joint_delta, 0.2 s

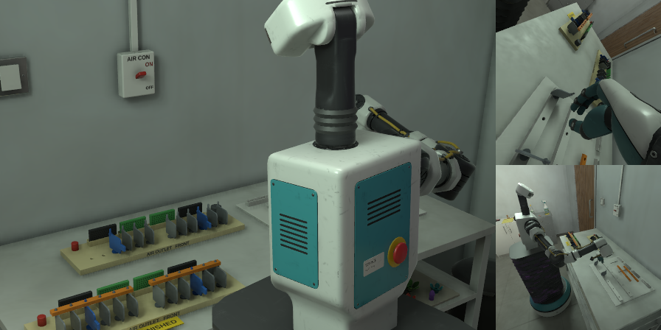R joints 24 68 79 105 -90 -90, 443 -515 107, 25 1 -97, 17 98 5, 13, tips 15 33 125, 24 60 125, 7 61 125, -10 40 66, -21 38 59. Torso joints 278. Base. Camera -626 826 822, 66 -66 -35, -70 -71 2

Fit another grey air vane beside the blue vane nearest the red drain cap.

R519512405507455413500t500500500i500501500m500501500r500500500l500500500 B500500500
